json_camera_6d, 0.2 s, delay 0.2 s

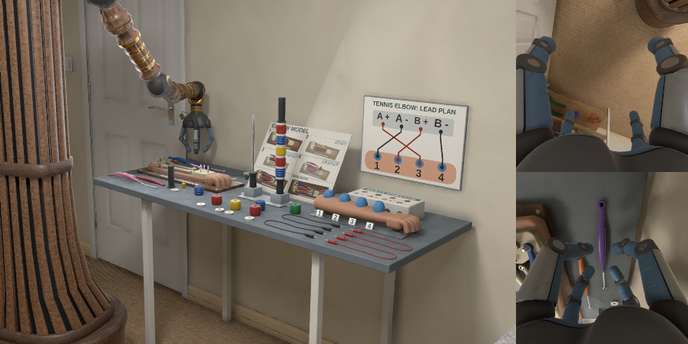R -292 -111 3099, -2 97 23, 100 1 2, 51, tips 0 -35 179, 35 0 179, 0 35 178, -35 0 179. L -1142 -238 3099, 8 95 29, 47 22 -85, 195, tips 0 110 179, 110 0 179, 0 -110 179, -110 0 179. Base. Camera 706, 1 -97 -23
{"right": {"position": [-0.292, -0.111, 3.099], "rotation": [-0.021, -0.234, 0.972, 1.000, 0.010, 0.024], "gripper": 0.051, "thumb": [0.000, -0.035, 0.179], "index": [0.035, 0.000, 0.179], "middle": [0.000, 0.035, 0.178], "ring": [-0.035, 0.000, 0.179]}, "left": {"position": [-1.142, -0.238, 3.099], "rotation": [0.879, -0.209, 0.429, 0.470, 0.221, -0.855], "gripper": 0.195, "thumb": [0.000, 0.110, 0.179], "index": [0.110, 0.000, 0.179], "middle": [0.000, -0.110, 0.179], "ring": [-0.110, 0.000, 0.179]}, "base": [0.000, 0.000, 0.000]}

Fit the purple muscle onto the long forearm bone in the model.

{"right": {"position": [-0.294, -0.083, 3.106], "rotation": [-0.048, -0.233, 0.971, 0.999, 0.003, 0.050], "gripper": 0.051, "thumb": [0.000, -0.035, 0.179], "index": [0.035, 0.000, 0.179], "middle": [0.000, 0.036, 0.178], "ring": [-0.035, 0.000, 0.179]}, "left": {"position": [-1.142, -0.238, 3.099], "rotation": [0.879, -0.208, 0.429, 0.470, 0.222, -0.854], "gripper": 0.195, "thumb": [0.000, 0.110, 0.179], "index": [0.110, 0.000, 0.179], "middle": [0.000, -0.110, 0.179], "ring": [-0.110, 0.000, 0.179]}, "base": [0.000, 0.000, 0.000]}
